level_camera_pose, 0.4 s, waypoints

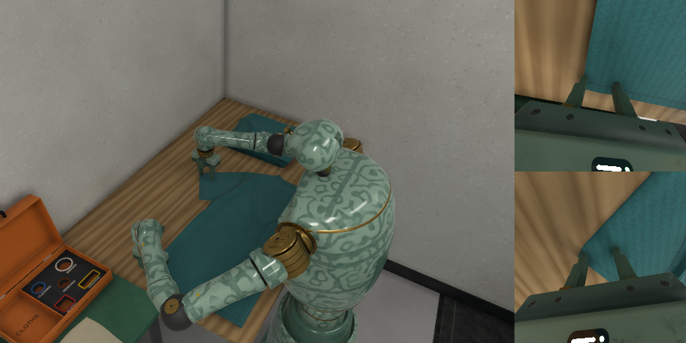R -147 1188 1307, 0 100 0, 89 0 -46, 44. L -277 1188 809, 0 100 0, 89 0 -45, 44. Base. Camera 1203, 4 66 75, 100 -6 0
R463797577500600500589500454044 L431797452500600500589500455044 B500500500

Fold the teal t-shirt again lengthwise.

R464798576500600500589500454036 L431797452500600500589500454035
